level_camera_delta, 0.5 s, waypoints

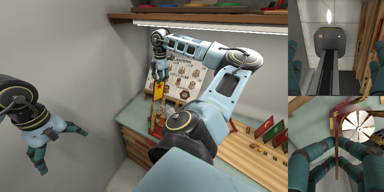R 93 313 524, 9 100 1, 51 -3 -86, 0, tips 19 -6 130, 19 7 130, -19 7 130, -19 -6 130. L -264 344 158, 0 100 0, 50 0 86, 112, tips 19 66 131, 19 -66 131, -19 -66 131, -19 66 131. Base. Head -60 39. Camera 1458, 0 63 77, 100 0 0

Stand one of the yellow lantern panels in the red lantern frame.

R503615500501499500500t500522486i500465472m500464472r500534474 L500500500 B500500500 E501500
